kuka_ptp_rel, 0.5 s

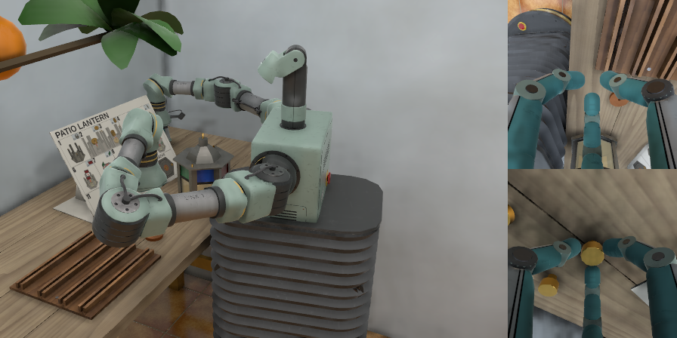R joints 92 44 -95 45 -121 107 55, 605 -478 27, 0 0 -100, -2 100 0, 27, tips 0 -22 146, 18 10 146, -19 11 146. L joints 100 54 -72 133 -115 131 61, 337 234 159, 0 0 -100, 90 44 0, 19, tips 0 18 146, 15 -9 146, -14 -9 147. Torso joints 240. Base. Camera -176 1331 854, 20 -88 -43, -97 -23 1

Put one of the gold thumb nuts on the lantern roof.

R: PTP_REL {A1 -0.01, A2 -0.02, A3 -0.01, A4 -0.06, A5 0.02, A6 -0.01, A7 -0.03}
R: GRIP(5.5)
R: SET_thumb({thumb_x 0.0, thumb_y 9.1, thumb_z -3.7})
R: SET_index({index_x -11.8, index_y -6.7, index_z -5.5})
R: SET_middle({middle_x 11.4, middle_y -6.4, middle_z -5.5})
L: GRIP(19.2)
